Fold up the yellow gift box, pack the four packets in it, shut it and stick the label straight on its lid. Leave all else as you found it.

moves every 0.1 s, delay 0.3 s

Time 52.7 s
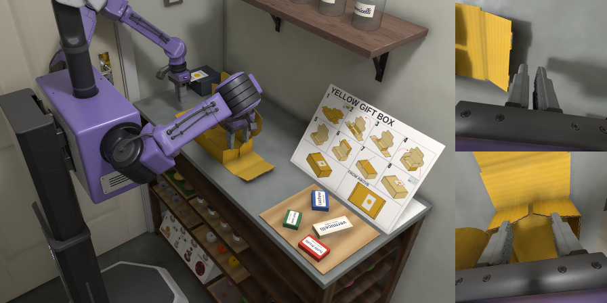C539 R511732551496600508420501440056e508637474 L456734623507599491441511580012e387628612

hold
hold
L503501501
L503502501
L503502501
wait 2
L505512496
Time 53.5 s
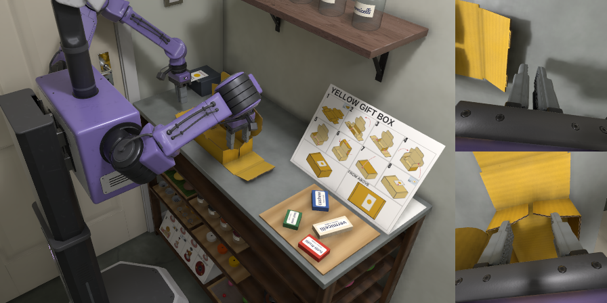C539 R511732551496600508420501440056e508637474 L456734623507599491440511579012e388629612

L508523492
L509529489
L510527489
L510519489
L510510489
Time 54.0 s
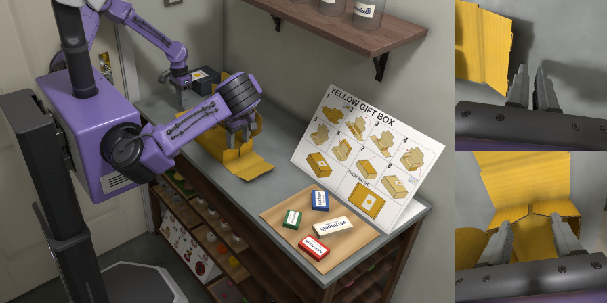C539 R511732551496600508420501440056e508637474 L457739621506599491440511579012e391630613

L510498490
L510488489
L513478485e499489492
L515473482500500500524e498487491
L514473483498500499500
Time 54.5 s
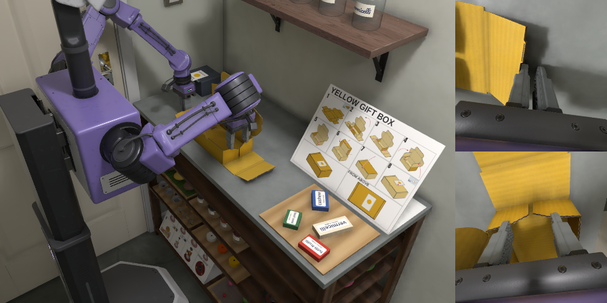C539 R511732551496600508420501440056e508637474 L461743617507599492440511579012e397632612

L513476486496500497517
L515484483494500496500
L517491480494500496500
L515497483
hold
